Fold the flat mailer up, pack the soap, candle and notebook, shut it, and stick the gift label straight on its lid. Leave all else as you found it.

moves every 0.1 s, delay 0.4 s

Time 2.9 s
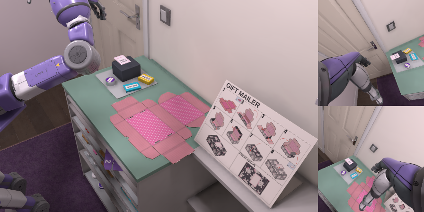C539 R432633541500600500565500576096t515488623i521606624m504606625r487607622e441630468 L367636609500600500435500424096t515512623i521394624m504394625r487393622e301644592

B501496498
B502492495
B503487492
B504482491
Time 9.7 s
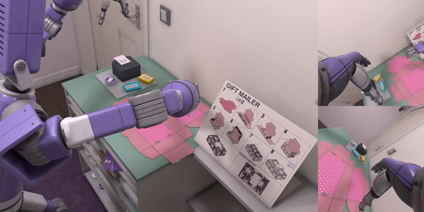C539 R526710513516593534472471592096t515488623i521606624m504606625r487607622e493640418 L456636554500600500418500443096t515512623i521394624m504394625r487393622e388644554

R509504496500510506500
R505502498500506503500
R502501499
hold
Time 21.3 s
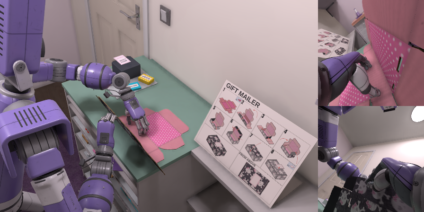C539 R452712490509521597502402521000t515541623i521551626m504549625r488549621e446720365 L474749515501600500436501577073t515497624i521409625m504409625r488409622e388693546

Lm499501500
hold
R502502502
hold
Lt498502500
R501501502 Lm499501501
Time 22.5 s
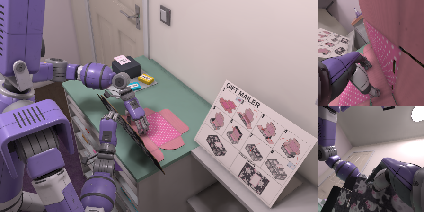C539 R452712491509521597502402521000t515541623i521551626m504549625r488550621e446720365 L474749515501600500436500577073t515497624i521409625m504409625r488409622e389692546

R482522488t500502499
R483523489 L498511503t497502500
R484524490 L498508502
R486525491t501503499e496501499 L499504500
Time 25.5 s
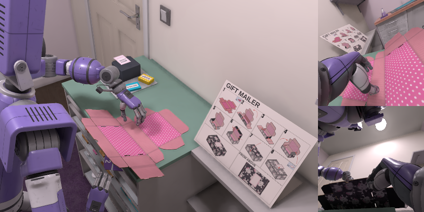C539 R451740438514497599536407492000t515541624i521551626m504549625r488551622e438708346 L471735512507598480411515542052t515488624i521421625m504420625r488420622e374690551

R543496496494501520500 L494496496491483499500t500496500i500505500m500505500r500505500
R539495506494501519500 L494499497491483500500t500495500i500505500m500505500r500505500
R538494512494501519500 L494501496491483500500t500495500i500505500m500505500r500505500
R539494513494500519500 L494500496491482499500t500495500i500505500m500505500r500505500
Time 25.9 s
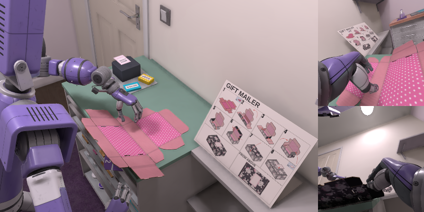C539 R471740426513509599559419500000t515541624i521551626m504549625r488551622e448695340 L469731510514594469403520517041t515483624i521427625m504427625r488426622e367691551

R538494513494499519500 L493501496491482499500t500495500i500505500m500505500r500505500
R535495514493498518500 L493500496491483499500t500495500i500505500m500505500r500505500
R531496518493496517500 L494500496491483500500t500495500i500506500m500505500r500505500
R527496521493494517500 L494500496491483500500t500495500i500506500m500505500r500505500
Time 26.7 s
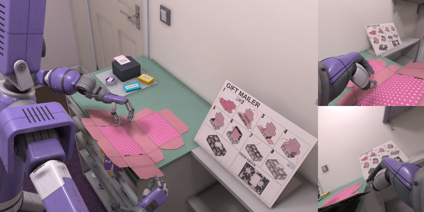C539 R500737436499531595591461514000t515541624i521551626m504549625r488551622e461680341 L465730506533585458408519465018t515472625i521440626m504439626r488438622e355702544

R523498521493493515500 L495500495492484500500t500494500m500505500r500505500
R521499519494493514500 L495500496493485500500t499494500r500504500
R520498518495494514500 L495500496493486499500t499494500
R520498519495494514500 L495501496493487499500
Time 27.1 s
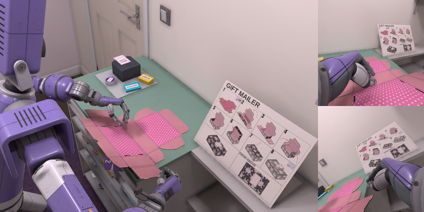C539 R508736445479536591595484528000t515541624i521551626m504549625r488551622e467680345 L462730504545579457420514442006t515467625i521446626m504446626r488444622e351710538

R520498518494493513500 L495501496493487500500t501493497i500504498m500502498
R521499521494492514500 L495500495492485500500t502488495i499507497m500503498
R523500525494493514500 L494501495492484499500t502483493i499510496m500504498e500517476
R523505535496495510500 L492507494495489498500t502486495i499509497e493511481
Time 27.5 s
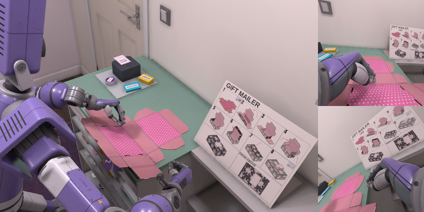C539 R516736452463537585592506538000t515541624i521551626m504549625r488551622e476678354 L461729503554574460434508425000t515461625i521449626m504450626r488449622e350717530

R522511544 L490514493499496498500t501496499i500504499m500501500e484505486
R516516549499500501500 L490516493503499495500t501499500i500503499m501500500e478501487
R512518548 L490516493506500492500t501499499i500502499
R506513533 L490514493508500489500
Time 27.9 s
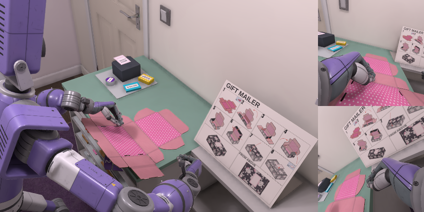C539 R525736461448535578585526546000t515541624i521551626m504549625r488551622e487676369 L459730501563569464451500413000t514457623i521449626m504451625r488449622e348723521

L491512494509500487500
L491512494509500486500
L492512494509500486500
L493512495510500485500e479503462
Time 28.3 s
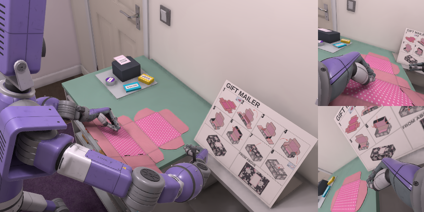C539 R531742480446535576584528547000t515541624i521551626m504549625r488551622e491683388 L455736499569565469453508412000t514460624i521451625m504451625r488449622e339723515

L494513496510499485500t500496499e483504456
L494514496510499486500e489503460
R500500500 L494515495510500487500e495502478
L496512496507501491500i501499500e500501496
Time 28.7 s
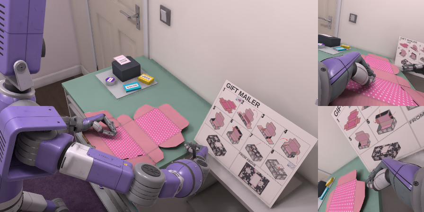C539 R531743482447535577584528546000t515541624i521551626m504549625r488551622e491683388 L452740497581554477456528415000t514461624i521451625m505451625r488449622e328724502

L499509498
L500508500t501497498
L501510500500500500500
L501511501
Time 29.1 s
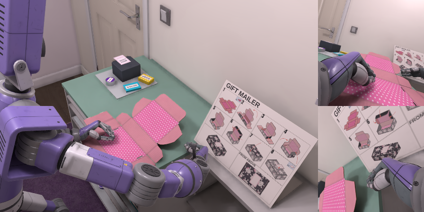C539 R531743482447535577584528546000t515541624i521551626m504549625r488551622e491683388 L450746495590541483464547420000t514461624i521452625m505451625r488449622e326725492

Li500498500r499501499
Lr499501499
hold
Lr499500500
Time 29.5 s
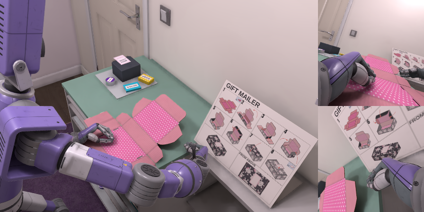C539 R531743481447535577584528546000t515541624i521551626m504549625r488551622e491683388 L449746495591538484465550421000t514461623i522452625m505451625r488447622e326725493

Lr499500500
Lr499499500
hold
L502508503r499499500
R502501502 Lr498498501
hold
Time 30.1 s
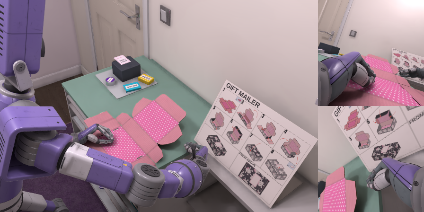C539 R531743481447535577584528546000t515541624i521551626m504549625r488551622e491683388 L449747494591538484465550421000t514461623i521452625m505451625r489444621e326725493

Lt500496499r498497501
hold
hold
R491501515t500501499i500499499m500501500r500502500 Lr498497501
R480501529t500492500i500509501m500511501r499509501
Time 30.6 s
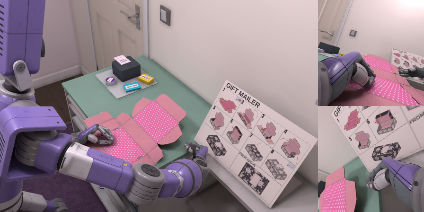C539 R531743482447535577584528546000t515541624i521551626m504549625r488551622e491683389 L449747494591538484465550421000t514461623i521452625m505451625r489442620e326725493

R474499536500498501500t500480501i501522502m499522502r499520501e504495514 Lr499497502
R474496534499497502500t500476501i500522501m500525501r500522500e506489518 Lr499496502
R476490530499494505500t500480500i499515499m500518499e508482522
R475485526498490508500t501486499i499510498m501510499r501509499
R477480516498487510500t501491499r500506499 Lr498497501
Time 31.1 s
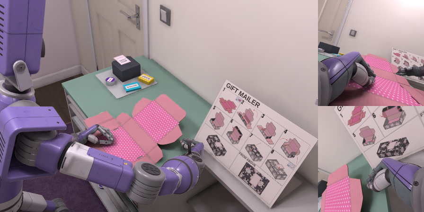C539 R524743490446535577584528547010t515534624i522559627m504559626r487559623e491683392 L449747494591539484465550421000t514461623i521452625m505451625r489441620e326725493

R477477508498485511500e506473519
R477477497498483510500 Lr498498501
R475478491499482508500t501499500 Lr498498501
R471484484499484503500t501500500 Lr498498501
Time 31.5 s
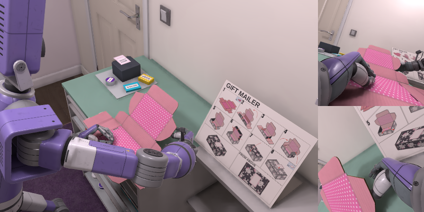C539 R514737500434530568574537556049t515513624i521577625m504577625r488576622e494675400 L449748494591539484465550421000t514461623i521452625m505451625r490438621e326725493

R467492481500487498500t501501500
R467505481502492492500 Lr498498501
R470515482504496487500t500501500 Lr498498501
R475520484506500485500 Lr498498501
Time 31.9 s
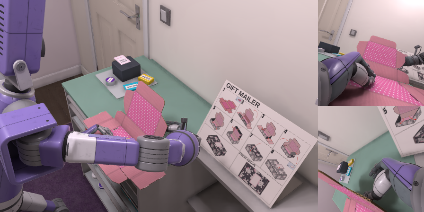C539 R502728496417524550555545570051t515513624i521578625m504578625r487579621e496666402 L449748494591539484464550421000t514461623i521452625m505451625r489437620e326725493

R480518486508504484500t498499501 Lr498498501
R485516489508507484500 Lr498498501
R488513490509509484500t497498501
R489512491509509486500t496498500
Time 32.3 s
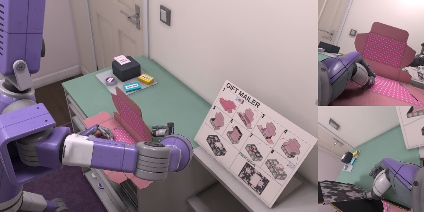C539 R489733488419536547558530576048t517516624i521578625m504578625r487579621e495667391 L449748494591539484464550421000t514461623i521452625m505451625r489436621e326725493

R490513490509510488500 Lr498498501
R492512491507509490500t496497500
R495511492505507493500t496497500
R496510494503505496500t495497500
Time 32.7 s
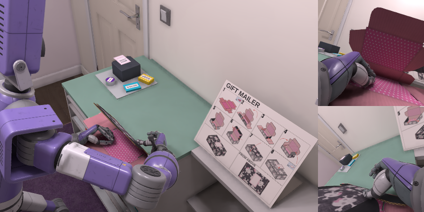C539 R485737485432544559569509572047t517516625i521578625m504578625r487579621e489678376 L449748494591539484464550421000t514461623i521452625m505451625r489435621e326725493

R496512496502503498500t493496500
R496511498t491494500
Rt488492500
Rt486490500
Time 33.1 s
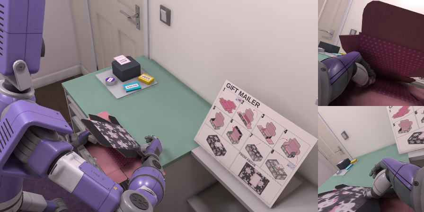C539 R483740482443546569576496565045t520518624i521578625m504578625r487579621e480689367 L449748494591539484464550421000t514461623i521452625m505451625r489434621e326725493

R498508501t484488500
Rt483487499
R498509500t482486499
R497511500t480485499
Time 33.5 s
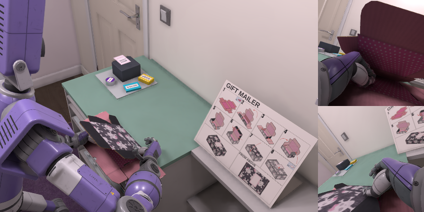C539 R482741481444545569576495564042t522521624i521578625m504578625r487579621e479691366 L449748494591539484464550421000t514461623i521452625m505451625r489433621e326725493

R497512499t479485498
R497512499t478484498
Rt477483498
Rt475482498
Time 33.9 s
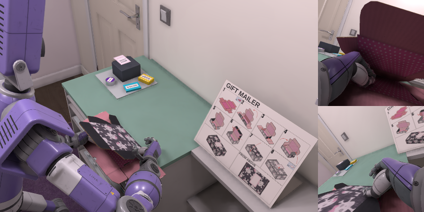C539 R482742481444545570576496564043t521520624i521578625m504578625r487579621e479691366 L449748494591539484464550421000t514461623i521452625m505451625r489433621e326725493

Rt474481497
R497511499t473481497 Lr498499500
Rt472481496
Rt471480496
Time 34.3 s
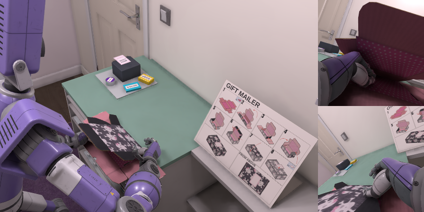C539 R482742481444545570576496564043t521520624i521578625m504578625r487579621e479691366 L449748494591539484464550421000t514461623i521452625m505451625r489433621e326725493

Lr499499501
Rt471479495e498505501
Rt471478494e500502502
Rt471478494e501502502
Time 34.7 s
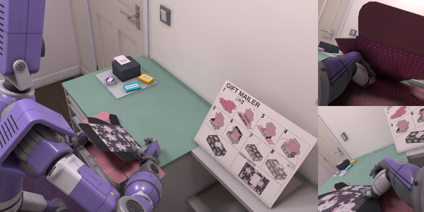C539 R482742481444544570577496564045t519519624i521578625m504578625r487579621e479691366 L449748494591539484464550421000t514461623i521452625m505451625r489432621e326725493

Rt471478494e501502502
Rt472478494e501501503 Lt501496499
Rt472477493e502500504
Rt473477493e503499504
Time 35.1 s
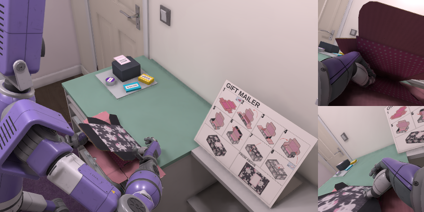C539 R482741481444544570577496564046t517518624i521578625m504578625r487579621e480689367 L449748494591539484465549421000t514461623i521452625m505451625r489431622e326725493

Re504498505
Rt474479493e505496507
Rt477480494
Rt479482495
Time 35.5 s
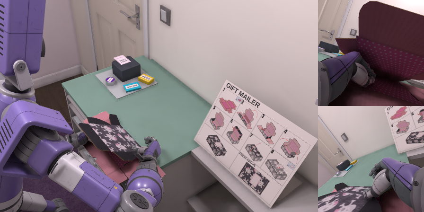C539 R482741482444544570577496564046t517517625i521578625m504578625r487579621e483686368 L449748494591539484465549421000t514461623i521452625m505451625r489431622e326725493

Rt479483495
Rt483484496
Rt482485496 Li500499500
Rt485485497
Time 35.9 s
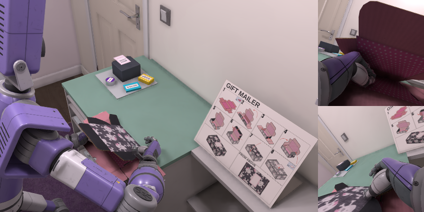C539 R482741482444544570577496564046t517517624i521578625m504578625r487579621e484684370 L449748494591539484465549421000t514461623i521452625m505451625r489431622e326725493

Rt484486497
Rt485486498
Rt486486498
Rt488486499
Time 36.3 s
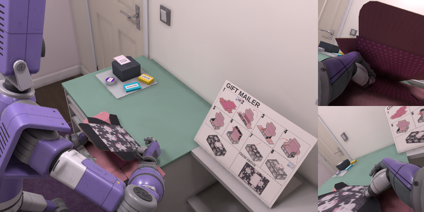C539 R482742481444545570577496564045t520519623i521578625m504578625r487579621e484684370 L449748494591539484465549421000t514461623i521452625m505451625r489431622e326725493

Rt489486499 Li500498500
Rt489486499
hold
hold
hold
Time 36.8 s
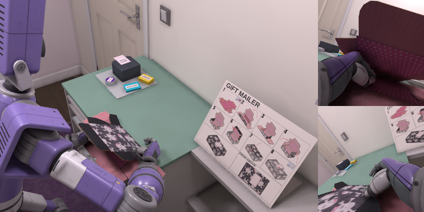C539 R482742481444545570577496564044t522519622i521578625m504578625r487579621e484684370 L449748494591539483464549421000t514461623i521452625m505451625r489431622e326725493

hold
hold
Lt500497499
hold
Li501498500
hold
hold
hold
Li500498500
hold
hold
hold
hold
hold
hold
Lt501496499
hold
hold
hold
hold
hold
hold
hold
hold
hold
hold
hold
hold
hold
hold
hold
Lt501497499
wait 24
R505499507498496502500
R511490515495492505500
R515486518493489508500 Lr499501500
R515490514492490509500t494494499
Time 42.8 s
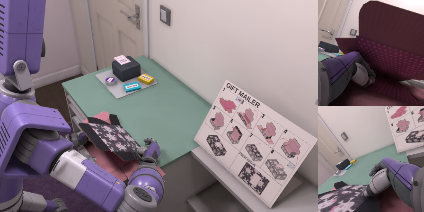C539 R482742481444545570577496564044t523519621i521578625m504578625r487579621e484684370 L449748494591539483464549421000t514461624i521452625m505451624r489431622e326725493

R518496513493493506500t497498500e514472539
R519504513t499500500e506494527 L501501502
R517506511t500502501e502503517 L501496502
R513502509t500503501 L501490502
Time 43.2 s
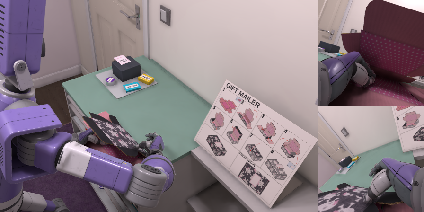C539 R486738486431544558567509573056t512507621i521578625m504578625r487579621e494669386 L449748494591539483464549421000t514461624i521452625m505451624r489431622e326725493

R510501506t502505501 L501484501
R508500503t502506502 L500484500r500501500
R513500498t503505502e500504501 L500489500
R516500494e499505496
